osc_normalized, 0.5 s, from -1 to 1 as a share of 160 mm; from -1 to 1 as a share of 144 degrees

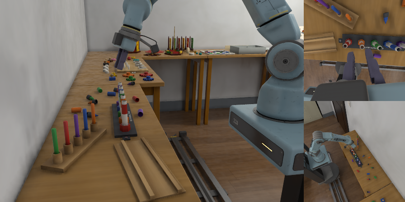R 557 -129 216, 33 9 -94, 26 -97 0, 21. Base. Camera 589 703 361, -15 -94 -30, -99 16 0

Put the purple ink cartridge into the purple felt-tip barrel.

[0.472, 0.573, -0.030, -0.014, 0.080, -0.058, 0.42, 0.000, 0.000, 0.000]
